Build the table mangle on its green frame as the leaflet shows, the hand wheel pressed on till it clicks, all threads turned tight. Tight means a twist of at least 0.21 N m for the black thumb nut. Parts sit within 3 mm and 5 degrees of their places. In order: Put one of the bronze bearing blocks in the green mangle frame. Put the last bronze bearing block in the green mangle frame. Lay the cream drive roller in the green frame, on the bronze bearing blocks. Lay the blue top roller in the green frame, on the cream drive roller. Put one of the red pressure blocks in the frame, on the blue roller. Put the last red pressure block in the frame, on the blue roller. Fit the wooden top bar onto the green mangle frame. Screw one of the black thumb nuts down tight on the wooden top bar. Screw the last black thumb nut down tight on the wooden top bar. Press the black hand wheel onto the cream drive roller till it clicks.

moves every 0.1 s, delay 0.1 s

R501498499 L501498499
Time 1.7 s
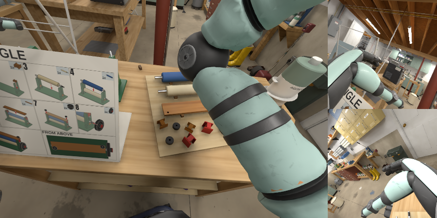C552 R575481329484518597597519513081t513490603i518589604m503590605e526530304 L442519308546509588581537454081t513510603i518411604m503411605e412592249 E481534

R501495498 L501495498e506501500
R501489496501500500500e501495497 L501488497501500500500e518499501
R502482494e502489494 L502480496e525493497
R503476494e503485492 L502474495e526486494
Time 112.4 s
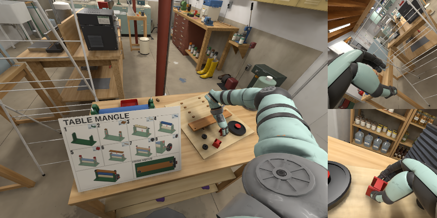C544 R598640357542591500499500400025t513520604i518557606m504558605e593558325 L363560269480592533547539421046t512490605i517431606m503431605e391528162 E469537

R497471499500498500500
R488464500500493500500
R477463501500489500500
R466469503500484500500
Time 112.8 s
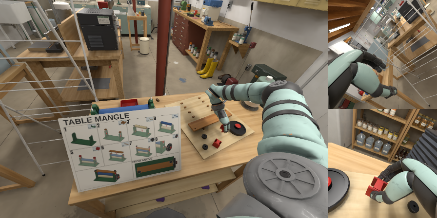C544 R594628357542591503507501400025t513519604i518556605m503557605e595549324 L363560269480592533547539421046t512490605i517431606m503431605e391528162 E469537

R458477506500479499500
R454481507500476500500
R453481507499476500500
R453481506500476500500
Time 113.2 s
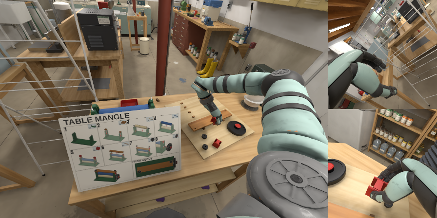C544 R576618361539591517539501408025t513519604i518556605m503557605e587544328 L363560270480592533547539421046t512490605i517431606m503431605e391528162 E469537

R453482506500476500500
R453481506500476500500
R454481507500476500500
R454482507500476500500
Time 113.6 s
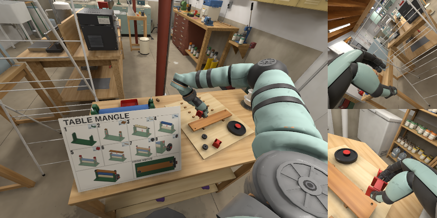C544 R552609365529590531573500432025t513519604i517556605m503557605e575539332 L363560269480592533547539421046t512490605i517431606m503431605e391528162 E469537

R454482507500476500500
R454481507500476500500
R454481507500476500500
R454481507500476500500
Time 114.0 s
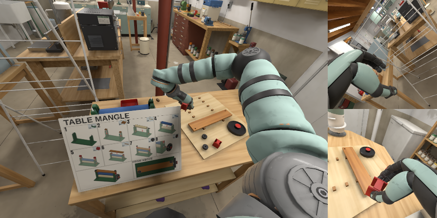C544 R533602368518590539591500459025t513519604i517556605m503557605e562533334 L363560269480592533547539421046t512490605i517431606m503431605e391528162 E469537

R454481507500475500500
R455481508500475500500
R455482508500476501500
R458483507500478501500
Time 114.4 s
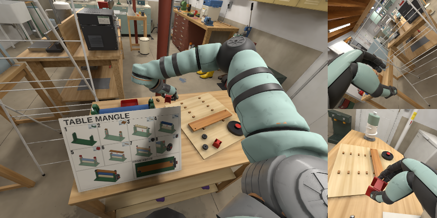C544 R512595372503591542600499495025t513519604i517556605m503557605e550528333 L363560269480592533547539421046t512490605i517431606m503431605e391528162 E469537

R463487507501480500500
R474499505501485501500
R486510503500491501500
R495509501e497513503
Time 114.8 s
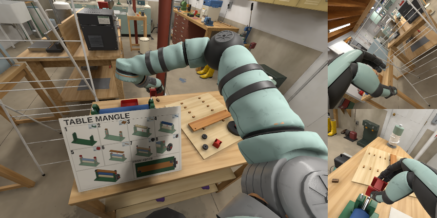C544 R497592375492591542598499521025t513519604i517556605m503557605e543529333 L363560269480592533547539421046t512490605i517431606m503431605e391528162 E469537

R500503500t500514497i500491498e499508502
hold
hold
hold
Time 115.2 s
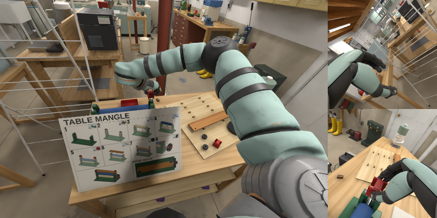C544 R496594375491591541597499523025t512519604i518556606m503558605e543530333 L363560269480592533547539421046t512490605i517431606m503431605e391528162 E469537

hold
R502499500
R503499501
hold
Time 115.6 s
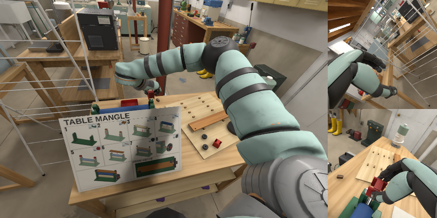C544 R496594375491591541597499523025t512519604i518556606m503558605e544531333 L363560269480592533547539421046t512490605i517431606m503431605e391528162 E469537

hold
hold
R503508499500502500500
R504517500500503500500e492508501
R503517500500502500500e492505500
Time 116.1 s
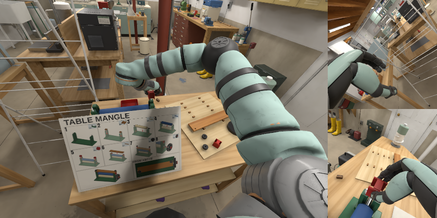C544 R497597375492591541598499521025t512519604i518556606m503558605e542532334 L363560269480592533547539421046t512490605i517431606m503431605e391528162 E469537

R502513500e494508501
R502511499
R502510499
R501509499
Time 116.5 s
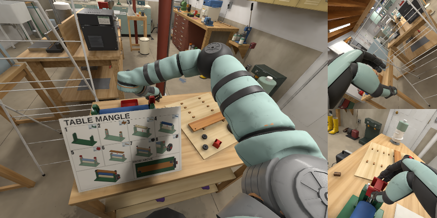C544 R497604376492591542598499520025t512519604i518556606m503558605e541535334 L363560269480592533547539421046t512490605i517431606m503431605e391528162 E469537

R501509499
R501509500
R501509500
R501509499t502513497i499490497m501495498
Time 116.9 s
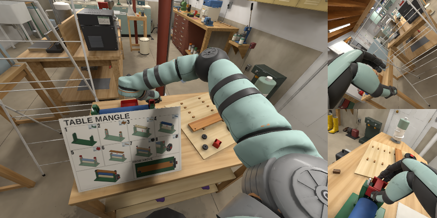C544 R497609376492591542598499520025t512520604i518557606m503558605e540538334 L363560269480592533547539421046t512490605i517431606m503431605e391528162 E469537

R501508499
R501504499
hold
hold
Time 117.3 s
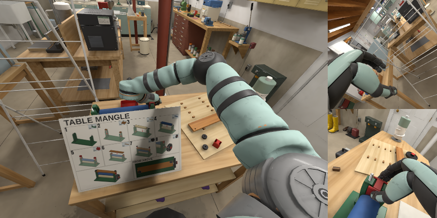C544 R497612376492591542598499520028t512518604i518558606m504559605e540540335 L363560269480592533547539421046t512490605i517431606m503431605e391528162 E469537

Rt501510498i500493498m500496499
Rt500503499i500498499m500499499
Rt500499500i500501500m500501500
Rt500499500i500501500m500501500
Rt500498500i500501500m500502500
Rt500497500i500502500m500502500
Rt500494500i500507500m500506500
Rt500492500i500511500m500509500
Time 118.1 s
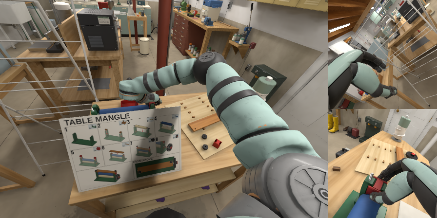C544 R497612376492591542598499520036t512514605i518563606m504563605e540540335 L363560269480592533547539421046t512490605i517431606m503431605e391528162 E469537

Rt500494500i500508500m500507500
Rm499504500
hold
hold
hold
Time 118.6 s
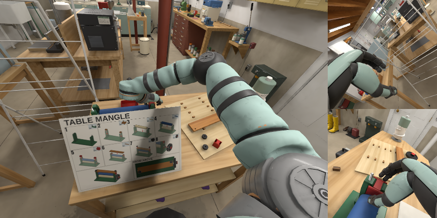C544 R497612376492591542598499520046t512510604i518569606m503569605e540540335 L363560269480592533547539421046t512490605i517431606m503431605e391528162 E469537

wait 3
R501497499
R502485497499501500500
R505473494499503501500
R514470491498508504500
R522472489496514506500
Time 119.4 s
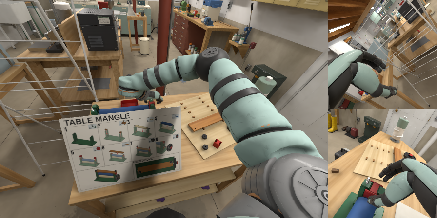C544 R498604374492591541599501517046t512510604i518569606m503569605e544534334 L363560269480592533547539421046t512490605i517431606m503431605e391528162 E469537

R529476488495520508500
R534481487494524509500
R535485486493524510500
R536488486493525511500
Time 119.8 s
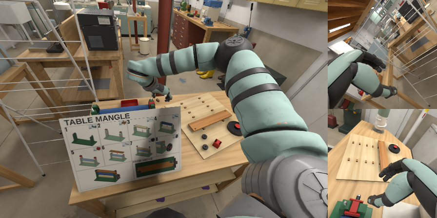C544 R513594367492593535597516481046t512510604i518569606m503569605e558529333 L363560269480592533547539421046t512490605i517431606m503431605e391528162 E469537

R536491486493525510500
R536495485493525510500
R536497485493525510500
R536499486493525510500
